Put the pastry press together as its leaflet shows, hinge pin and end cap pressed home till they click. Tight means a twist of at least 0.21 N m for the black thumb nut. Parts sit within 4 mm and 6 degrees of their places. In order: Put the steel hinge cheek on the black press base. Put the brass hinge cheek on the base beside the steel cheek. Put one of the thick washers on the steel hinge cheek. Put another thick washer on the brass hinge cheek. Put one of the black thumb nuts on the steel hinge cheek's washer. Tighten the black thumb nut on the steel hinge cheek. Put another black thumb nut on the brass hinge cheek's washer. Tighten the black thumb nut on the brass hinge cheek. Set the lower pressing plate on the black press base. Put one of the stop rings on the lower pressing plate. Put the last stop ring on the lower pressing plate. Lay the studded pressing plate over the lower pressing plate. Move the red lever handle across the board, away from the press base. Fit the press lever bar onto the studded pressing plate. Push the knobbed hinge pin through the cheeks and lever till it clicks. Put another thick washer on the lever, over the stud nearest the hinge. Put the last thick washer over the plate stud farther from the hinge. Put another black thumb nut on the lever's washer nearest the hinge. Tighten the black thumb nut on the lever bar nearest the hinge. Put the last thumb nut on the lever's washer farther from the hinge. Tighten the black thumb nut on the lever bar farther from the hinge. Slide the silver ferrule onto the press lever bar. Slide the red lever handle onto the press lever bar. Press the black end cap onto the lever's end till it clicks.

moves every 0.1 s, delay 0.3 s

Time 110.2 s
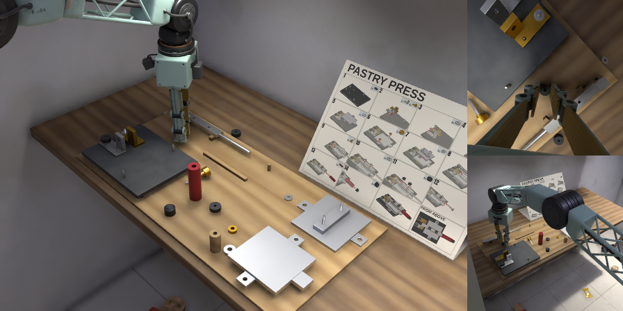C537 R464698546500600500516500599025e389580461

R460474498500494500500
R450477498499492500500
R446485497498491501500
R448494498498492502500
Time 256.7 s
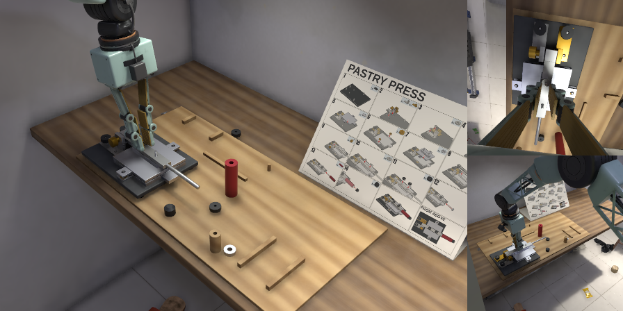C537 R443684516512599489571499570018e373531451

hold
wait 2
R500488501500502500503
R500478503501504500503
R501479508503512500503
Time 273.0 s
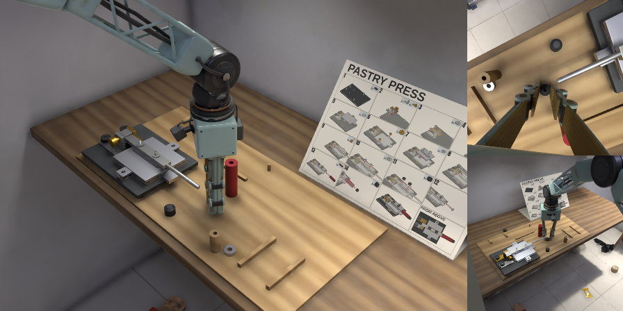C537 R488697475500600500481500598026e408545422

R488469510500498501500
R478472520499496500500
R469482528499495500500
R462490534499494501500
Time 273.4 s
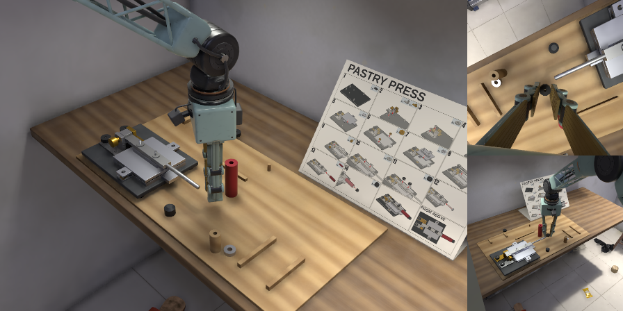C537 R488689476500600500481500598026e405538421

R459495537499493501500
R458500538500493501500
R458500537500493501500
R459500537501493501500
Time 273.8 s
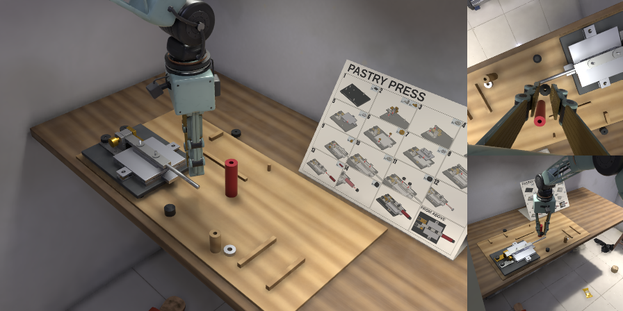C537 R475678487501600500474500597026e395530426

R459501537501494501500
R462500535500494501500
R466499531500494501500
R476500522501496501500
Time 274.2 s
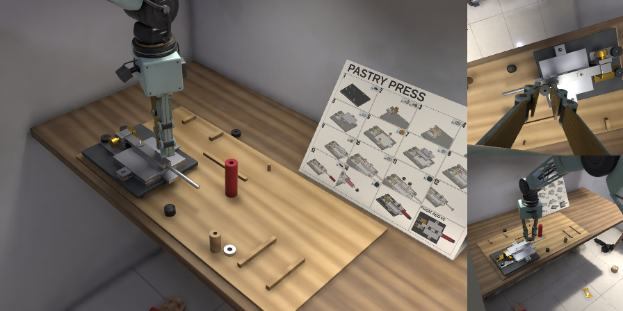C537 R457678504501600499464501593026e385527436

R486500513501498501500
R494500505
R498500501
hold
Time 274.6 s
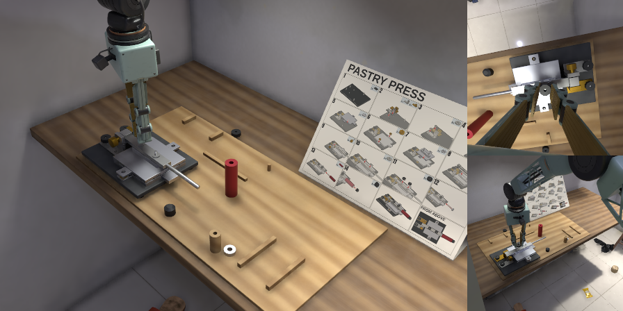C537 R442678517502600499456502590026e376527444

hold
hold
R500501500501500499500
R500502500
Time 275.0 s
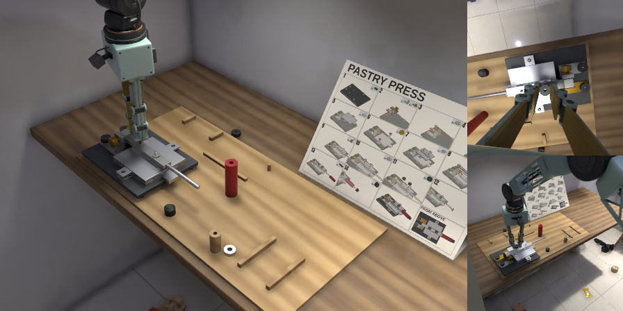C537 R440678518500600500456501590026e376527445

R500502499
R500503500
R500504500
R500504500
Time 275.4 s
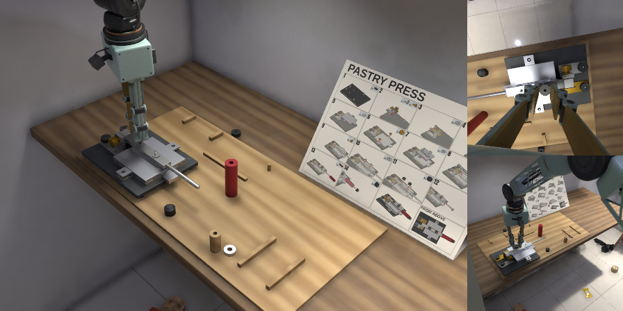C537 R441678518501600500456500590026e375527445

R500504500
R500504500
R500504500
hold
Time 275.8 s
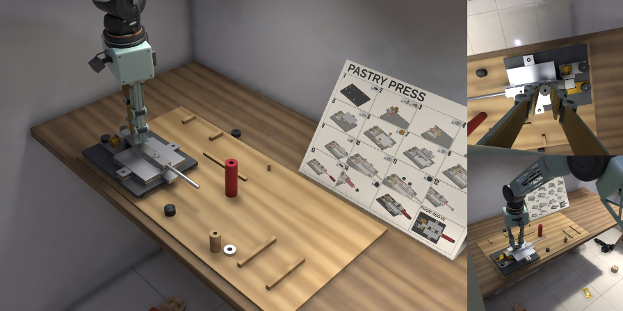C537 R441680518501600500456500590026e376527445

hold
hold
R500501500500517500500
R500501500500533500500
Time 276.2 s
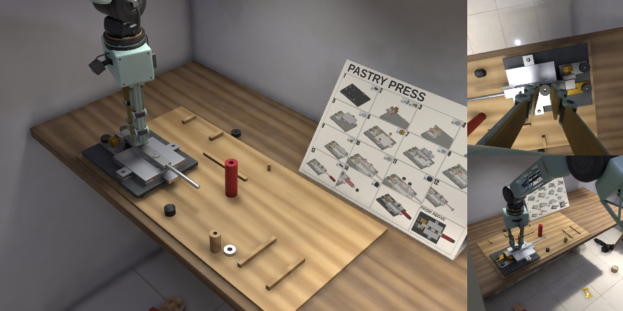C537 R440681518501600501456500590026e376528445

R500501500500539500500
R500501500500539501500
R500501500500539501500
R500501500500540500500
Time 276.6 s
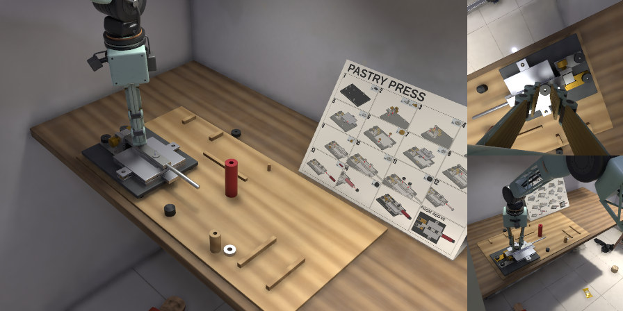C537 R440681518501600500486500599025e376528445

R500501500500541500500
R500501500500540500500
R500501500500540500500
R500501500500541500500
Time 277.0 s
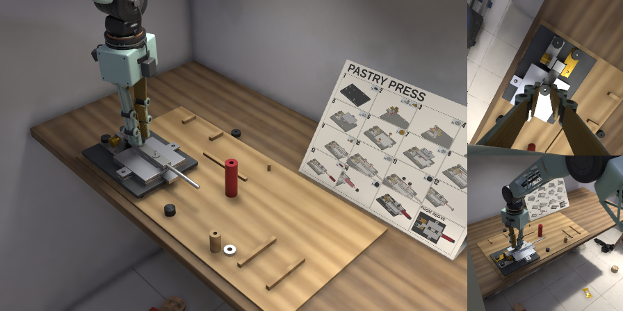C537 R441681518501600500546500589025e376529446

R500501500500541501500
R500501500501541500500
R500501500501541500500
R500501500500541501500
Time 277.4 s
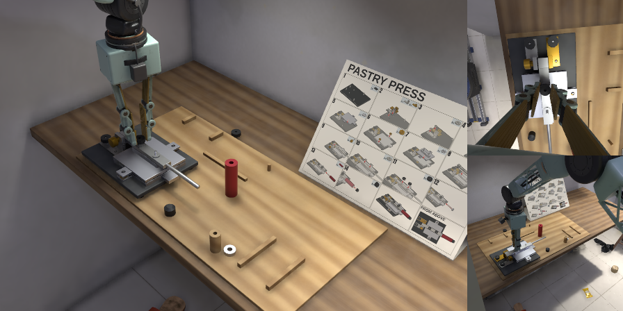C537 R441681518500600499589500545025e376529446

R500501500500541501500
R500501500500541500500
R500501500500540500500
R500501500500540501500
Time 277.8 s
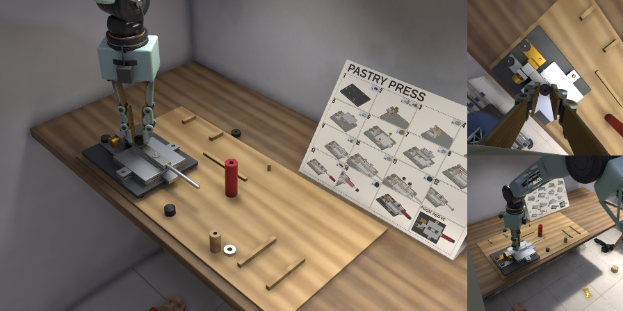C537 R441681518499600500599501484025e377529446

R500501500500541501500
R500501500500541501500
R500501500500541500500
R500501500500541500500
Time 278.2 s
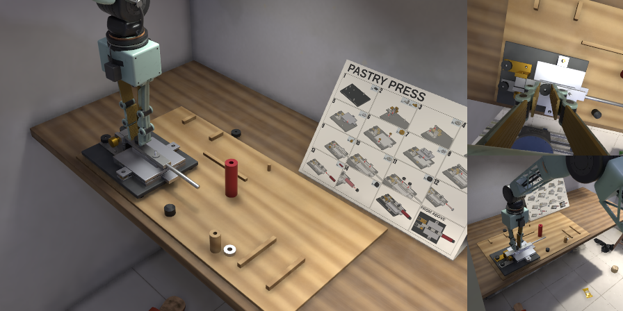C537 R441681518499600500571501430025e377529445

R500501500500541501500
R500501500501541501500
R500501500501540500500
R500501500500540500500
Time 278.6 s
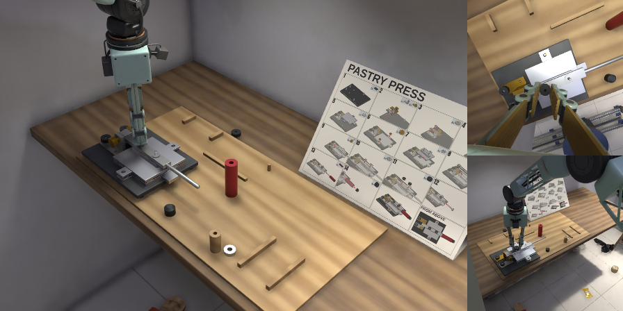C537 R441681518500600500516500401025e377529445

R500501500500539501500
R500501500501539501500
R500501500501539500500
R500501500500539500500
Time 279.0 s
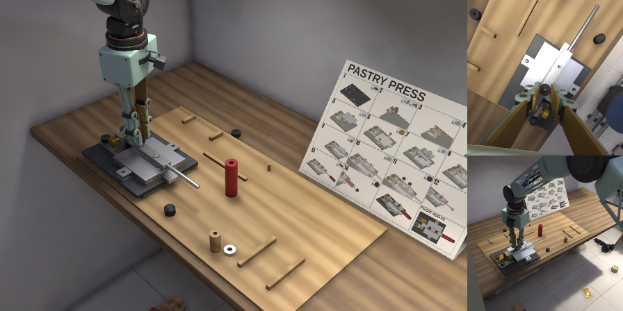C537 R441681518500600501456500410025e377529445

R500501500500539500500
R500501500501539500500
R500501500501539500500
R500501500500540500500
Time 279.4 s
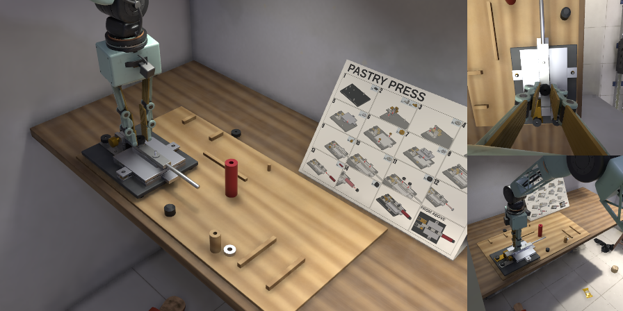C537 R441681518500600501413501451025e377528445

R500501500500540500500
R500501500500531500510
R500501500501512500508
R500501500500492500500
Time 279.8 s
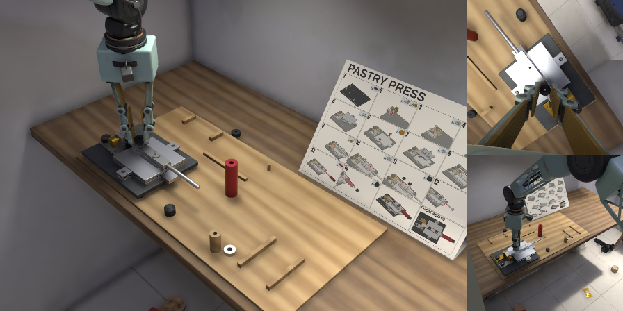C537 R441681518501600501400501510025e376528445

R500499500500475500500
R500500501500464500500
R500500500500460500500
R500500500500460500500
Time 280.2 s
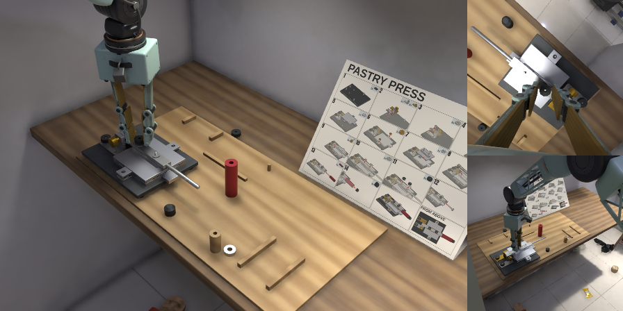C537 R441681518501600501402501518033e376528445

R500500500500460500500
R500500500500460500500
R500500500500460500500
R500500499500460500500
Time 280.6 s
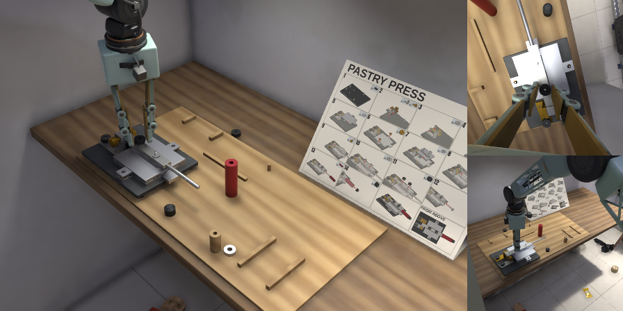C537 R441681518500600501409501459033e377528445

R500500500500460500500
R500500500500460500500
R500500500500460500500
R500500500500460500500
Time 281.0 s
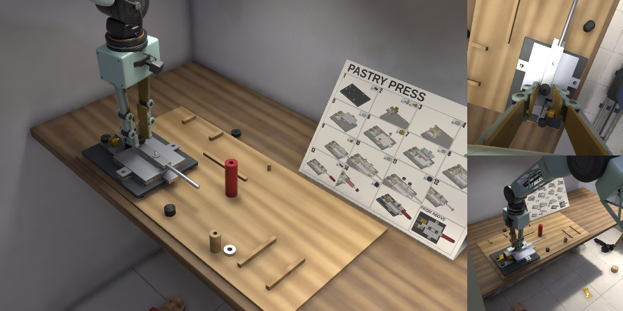C537 R441681518500600501449501414033e377528445

R500500500500459500500
R500500500500459500500
R500500500500460499500
R500500500500460499500
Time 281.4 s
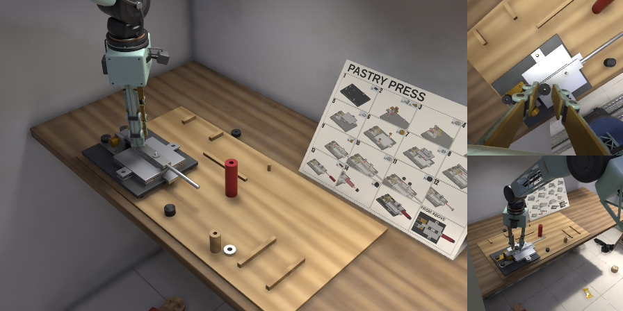C537 R441681518499600501508501400033e377529445

R500499500500460500500
R500500500500460500500
R500500500500460500500
R500500500500460500500
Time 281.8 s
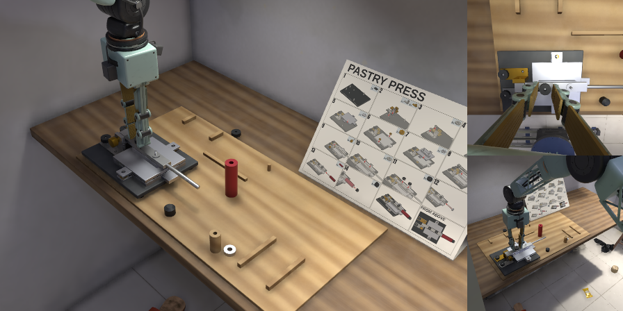C537 R441681518499600500559501419033e377529445

R500500500500460500500
R500500500500460500500
R500499500500460499500
R500500500500460499500
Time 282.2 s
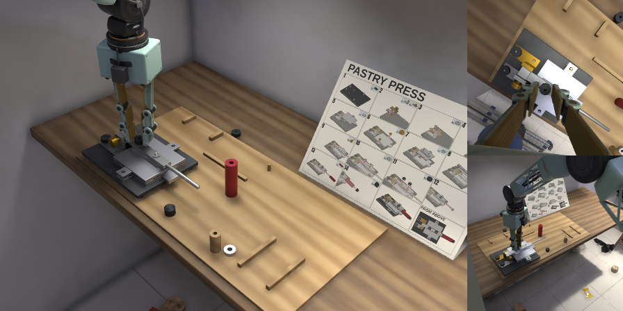C537 R441681518499600500597501475033e377529445

R500500500500460500500
R500500500500460500500
R500500500500460500500
R500500500500460500500
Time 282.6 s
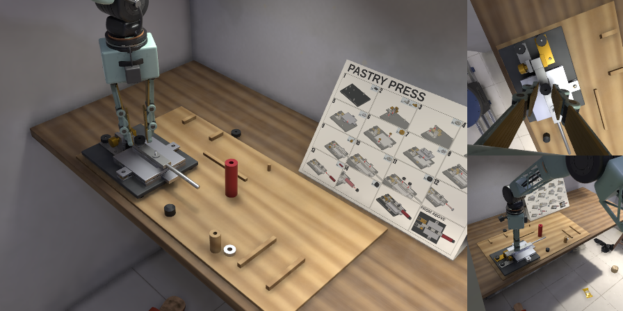C537 R441681518500600500593500536033e377529446

R501500500500460500500
R500500500500460500500
R500500500500460499500
R500500500500460499500
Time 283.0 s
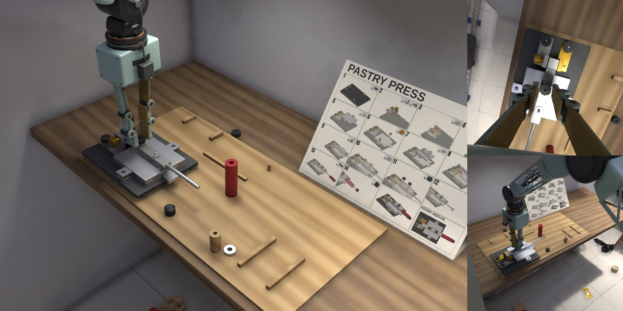C537 R441681518500600499555500583033e377529446

R500499500500460500500
R500500500501461501500
R500501500501464501500
R500500500500478500500
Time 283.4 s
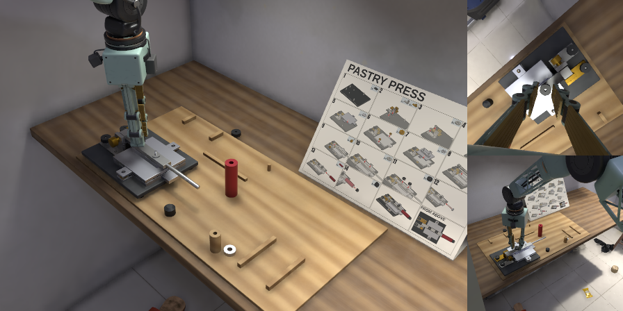C537 R441681518501600500497500600033e376529446

R500500500500493500500
hold
hold
R500500500500504500467
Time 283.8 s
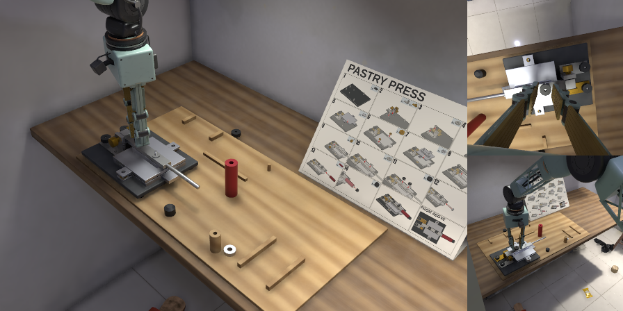C537 R441681518500600500456500590033e377528445

R500500500500510500500
R500500500500522500500
R500500500500534500500
R500500500500540500500
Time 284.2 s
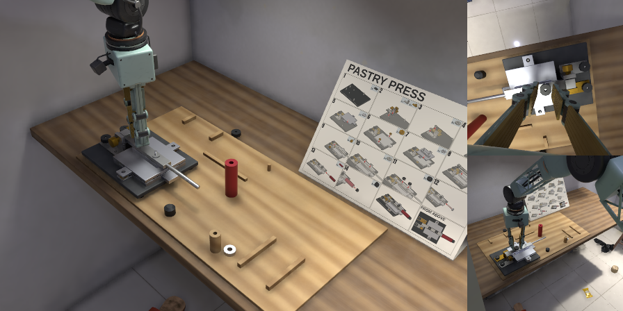C537 R441681518500600501460500591033e377528445

R500500500500541501500
R500500500500540501500
R500500500500540500500
R500500500500540500500
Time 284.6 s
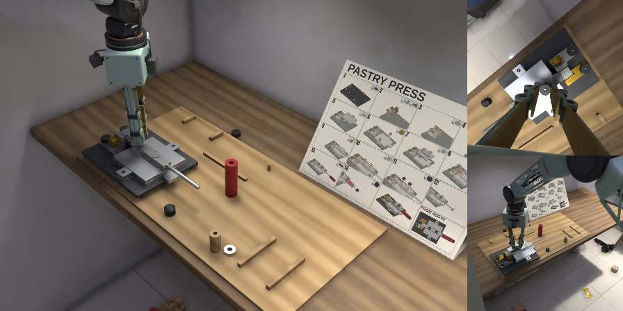C537 R441681518500600501510499599026e376528445

R500500500500540500500
R500500500500540500500
R500500500500541500500
R500500500500540500500
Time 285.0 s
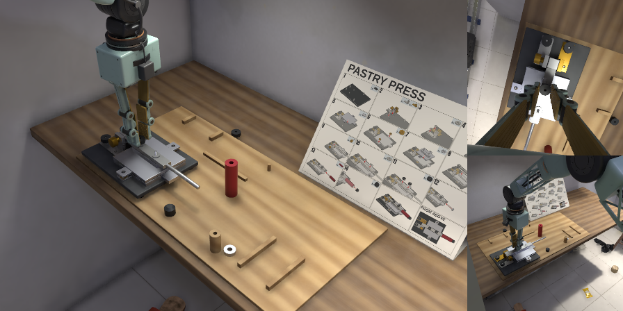C537 R441681518500600500566500576026e377529445

R500500500500540500500
R500500500500540500500
R500500500500540500500
R500500500500540500500
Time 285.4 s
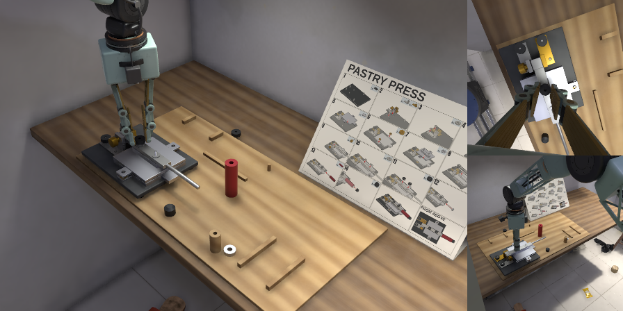C537 R441681518500600500597500524026e377529445

R500500499500541500500
R500500499500540500500
R500500500500540500500
R500500500500540501500
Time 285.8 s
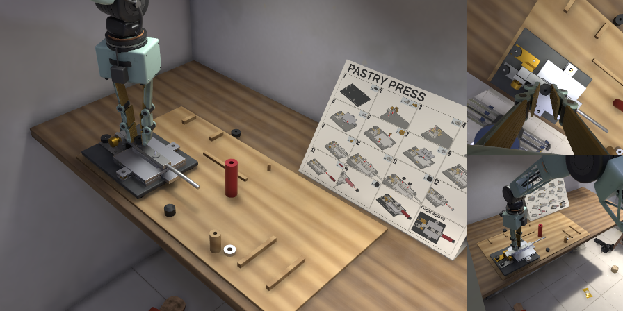C537 R441681518500600500593500463026e377529446

R500500500500540500500
R500500500500540500500
R500500500500541500500
R500500500500540500500
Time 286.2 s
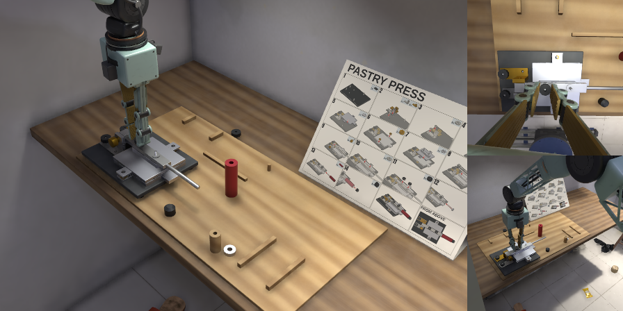C537 R441681518500600500554500416026e377529445

R500500500501540500500
R500500500501540500500
R500500500500541501500
R500500500500540500500
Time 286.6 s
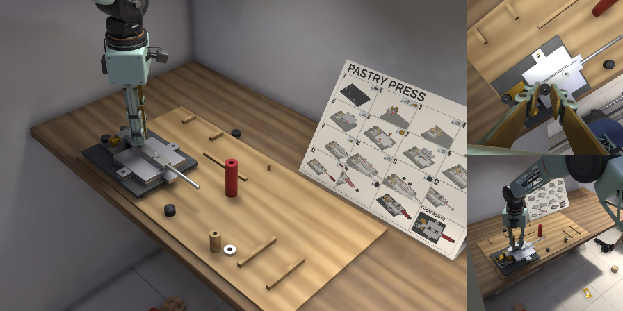C537 R441681518500600500495500400026e377529446

R500500500501540500500
R500500500500540500500
R500500500500541500500
R500500500500540500500
